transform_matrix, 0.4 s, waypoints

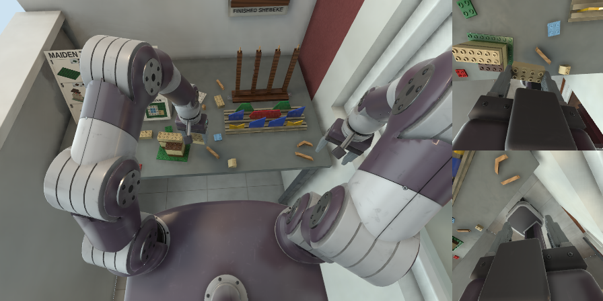R 281 -343 219, 1 0 -100, -58 -82 0, 71. L 420 80 125, 1 -2 -100, -24 -97 1, 62. Base. Camera 6 -5 789, 47 -3 -88, -6 -100 0
right matrix: 0.817 -0.577 0.011 0.281 -0.577 -0.817 -0.002 -0.343 0.010 -0.005 -1.000 0.219; gripper: 0.071
left matrix: 0.970 -0.241 0.006 0.420 -0.241 -0.970 -0.017 0.080 0.010 0.015 -1.000 0.125; gripper: 0.062
base: 0.000 0.000 0.000

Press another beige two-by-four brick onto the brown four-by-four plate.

right matrix: 0.817 -0.577 0.012 0.281 -0.577 -0.817 -0.004 -0.342 0.012 -0.004 -1.000 0.219
left matrix: 0.987 -0.162 0.003 0.418 -0.162 -0.987 -0.001 0.167 0.003 0.000 -1.000 0.132; gripper: 0.053
